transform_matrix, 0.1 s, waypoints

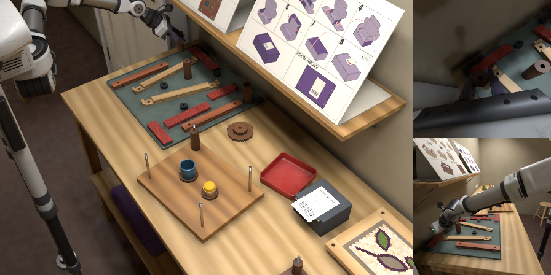R 853 207 904, 64 -29 -71, -42 -91 -1, 28. Base. Camera 49 -1279 2018, 37 61 -70, 83 -55 -4
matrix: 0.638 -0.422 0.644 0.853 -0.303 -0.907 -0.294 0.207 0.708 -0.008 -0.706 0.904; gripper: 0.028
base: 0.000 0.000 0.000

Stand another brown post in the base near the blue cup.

matrix: 0.601 -0.514 0.612 0.817 -0.362 -0.858 -0.365 0.171 0.713 -0.002 -0.701 0.914; gripper: 0.022
base: -0.001 0.000 0.000
